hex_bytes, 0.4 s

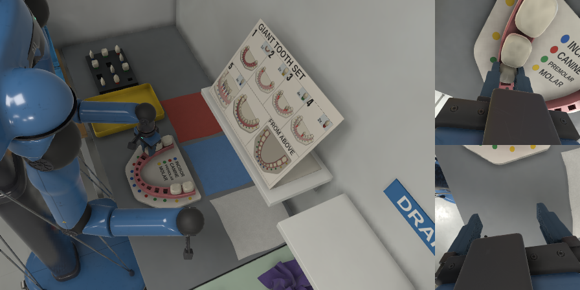R -3 1113 466, -12 93 34, 94 0 33, 94. L -146 1198 809, 0 100 0, 76 0 -65, 26. Base. Camera 1252, 9 81 58, 99 -10 0

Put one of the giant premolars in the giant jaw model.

8008008008008008000008008008008008088068C9800800800
